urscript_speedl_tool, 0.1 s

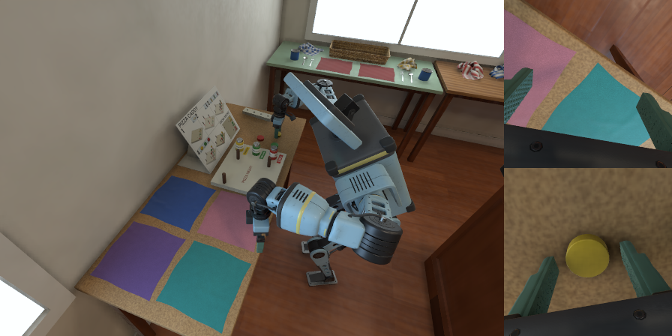R 182 929 1275, 1 100 -1, -31 -1 -95, 66. L 45 776 485, 0 100 0, 4 0 -100, 110. Base. Camera 1749, 2 69 72, 100 -3 0

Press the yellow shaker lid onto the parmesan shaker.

speedl(in_tool([0.002, -0.003, 0.014, 0.00, 0.00, 0.00]), a=5) # right
rq_move(102) # right
speedl(in_tool([0.000, 0.000, 0.000, 0.00, 0.00, 0.00]), a=5) # left
rq_move(0) # left
set_base([0.000, 0.000, 0.00])
